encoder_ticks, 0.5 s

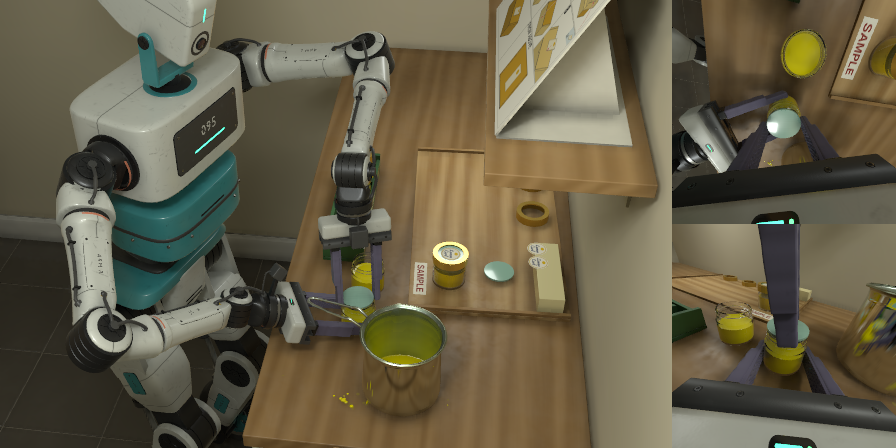R joints 63 49 -106 118 -30 -31 -82, 486 -27 21, 67 66 -34, 70 -71 0, 65. L joints 105 12 -109 90 100 -64 25, 484 -30 80, 13 -16 -98, 77 64 0, 60. Torso joints 368. Base. Camera 1087 -1220 1290, -38 69 -61, 88 47 -1
2769,2609,845,3393,1701,1694,1117,65,3242,2180,811,3067,3187,1319,2337,60,368,0,0,2048

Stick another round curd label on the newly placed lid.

2769,2609,845,3393,1701,1693,1117,54,3240,2180,810,3067,3185,1320,2339,76,368,0,0,2048
